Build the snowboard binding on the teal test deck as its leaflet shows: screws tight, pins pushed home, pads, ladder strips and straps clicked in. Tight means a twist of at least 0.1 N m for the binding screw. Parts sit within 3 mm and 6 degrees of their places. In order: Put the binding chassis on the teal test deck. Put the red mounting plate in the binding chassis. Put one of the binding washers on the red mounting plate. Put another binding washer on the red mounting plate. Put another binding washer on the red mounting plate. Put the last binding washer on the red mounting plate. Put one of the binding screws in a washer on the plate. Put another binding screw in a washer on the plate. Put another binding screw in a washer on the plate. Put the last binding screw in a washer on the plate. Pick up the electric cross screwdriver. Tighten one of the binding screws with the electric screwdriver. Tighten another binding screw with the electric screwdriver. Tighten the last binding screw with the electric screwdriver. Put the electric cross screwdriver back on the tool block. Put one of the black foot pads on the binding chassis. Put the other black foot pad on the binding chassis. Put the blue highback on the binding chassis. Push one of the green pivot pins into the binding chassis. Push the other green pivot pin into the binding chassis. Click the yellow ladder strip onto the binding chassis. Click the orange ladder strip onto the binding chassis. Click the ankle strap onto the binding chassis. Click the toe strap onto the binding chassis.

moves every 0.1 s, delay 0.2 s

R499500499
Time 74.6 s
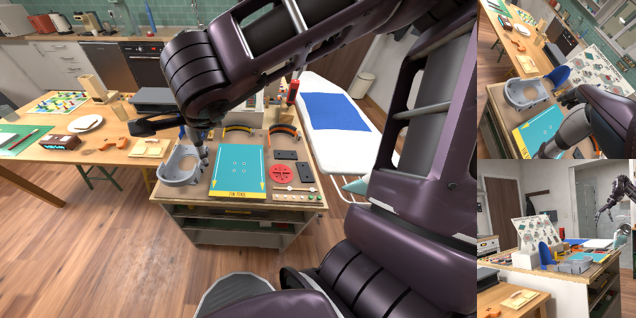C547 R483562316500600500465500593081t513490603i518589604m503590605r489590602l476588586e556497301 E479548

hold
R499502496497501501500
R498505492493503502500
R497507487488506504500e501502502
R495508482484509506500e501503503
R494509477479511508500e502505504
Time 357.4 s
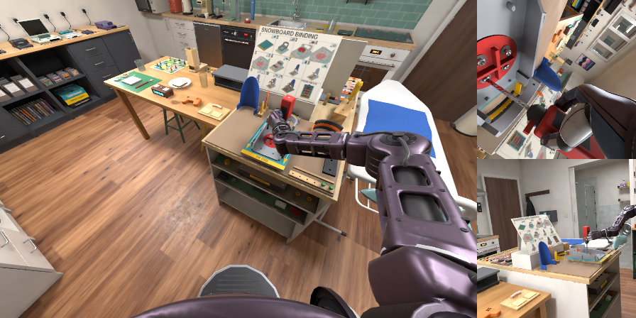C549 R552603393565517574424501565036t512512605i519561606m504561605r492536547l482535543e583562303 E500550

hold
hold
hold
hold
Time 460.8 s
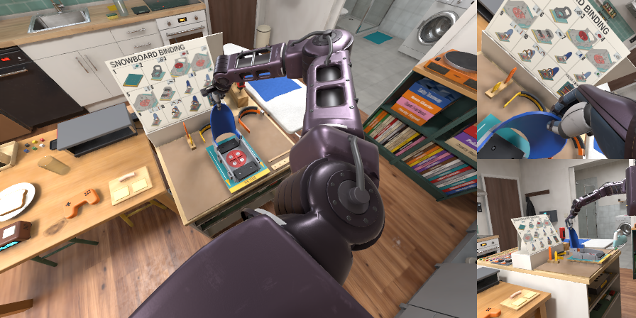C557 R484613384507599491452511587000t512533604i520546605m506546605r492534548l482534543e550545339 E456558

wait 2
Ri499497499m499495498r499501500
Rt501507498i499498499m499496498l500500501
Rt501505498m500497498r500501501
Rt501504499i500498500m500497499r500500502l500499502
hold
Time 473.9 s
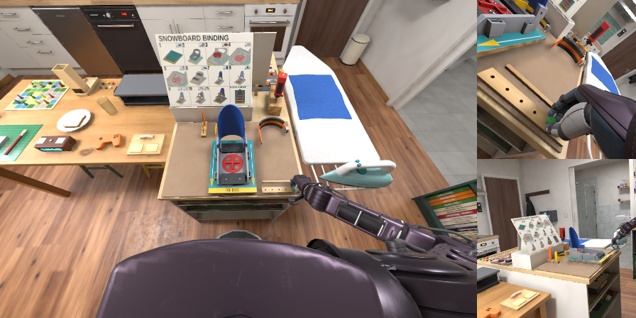C559 R564665308500600500499500600009t513529605i520551605m505551606r492534555l482533549e609591243 E502560

Rr500500498l501501498
Ri499492497r500500498l500500498
hold
R499499500m499493497r500500498l500500498
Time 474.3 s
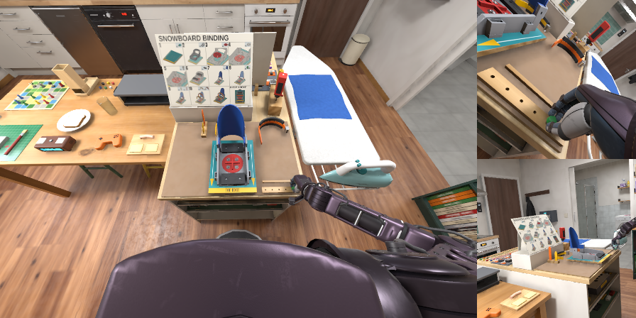C559 R564665308500600500499500600008t513530605i520551605m506551605r492534552l483534546e609591243 E502560

R499495500
R499489500
R499483500r500501498l500501499
R498479502499500500500
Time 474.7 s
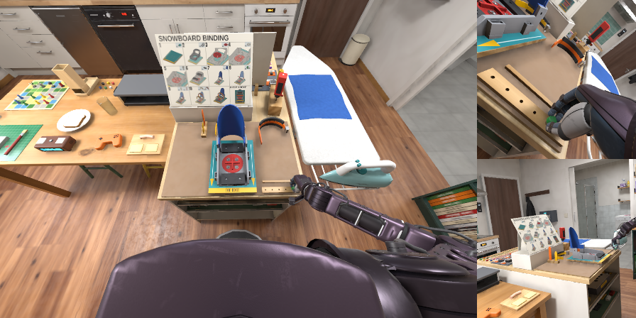C559 R564664308500600500499500600008t512530605i520551605m505551605r492534550l482534545e609591243 E502560

R493480509497502502500
R488484518495504505500
R481488529493506508500
R475491536491508511500r499501499l500501499
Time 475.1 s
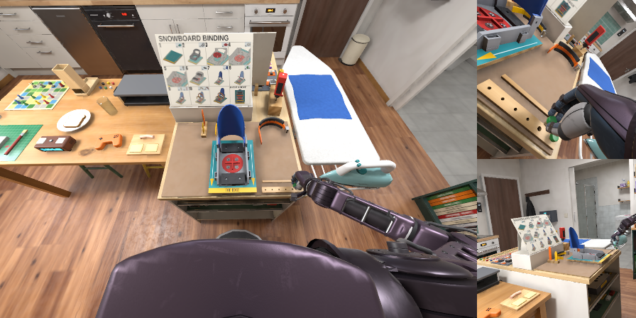C559 R563656310499600498500502600008t512530605i520551605m505551605r492535548l482535544e610588245 E502560

R474492538490508512500
R476493536491509513500e482509533
R477494533492509514500
R479495530492509515500
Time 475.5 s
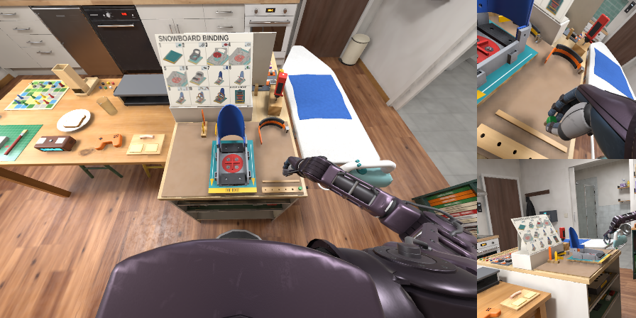C559 R554652323483598487510515598008t512530605i520551605m505551605r491535547l482535543e604594257 E502560

R482496528493509515500
R483497526493509515500
R485498523494509515500
R486498521494509515500
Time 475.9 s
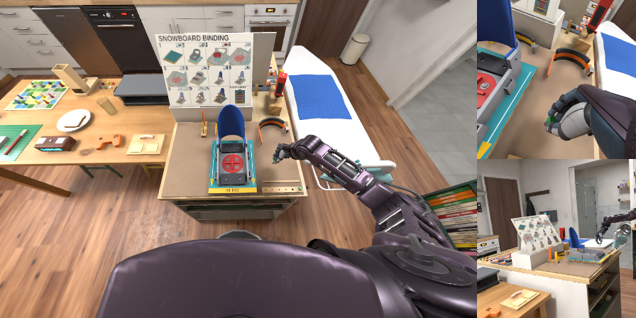C559 R545650337460589479518530594008t512530605i520551605m505551605r491535547l482536543e597597268 E502560

R488499518494509515500
R489500517495508516500
R490500516495508516500
R491501514495508516500
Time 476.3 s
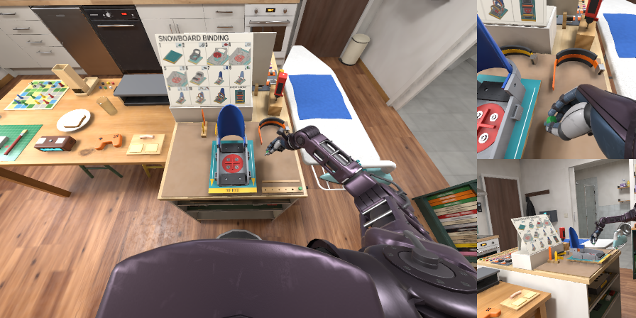C559 R538649346438575478522543588008t512530605i520551605m505551605r491535547l482536543e590599274 E502560

R492502512495508516500
R493502511496508517500
R493502510496507517500
R494503509496507516500
